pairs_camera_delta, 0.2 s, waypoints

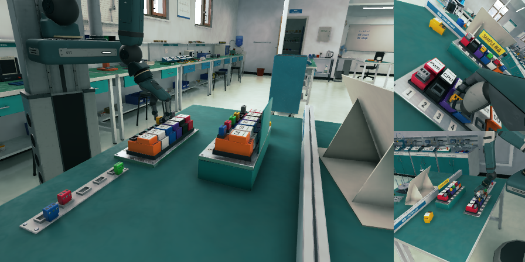R -134 -48 898, -10 91 41, 91 25 -32, 9, tips 15 35 124, 21 59 125, 4 59 124. Base. Camera 1128, 3 -94 -34

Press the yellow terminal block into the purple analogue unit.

position x=+0 y=+12 z=+4 rotation rx=+0.0 ry=+0.0 rz=+0.1 grip=-9 thumb thumb_x=+2 thumb_y=+19 thumb_z=-7 index index_x=-1 index_y=-11 index_z=-4 middle middle_x=+0 middle_y=-5 middle_z=-2 | base forward=+0 left=+0 turn_left=+0.0
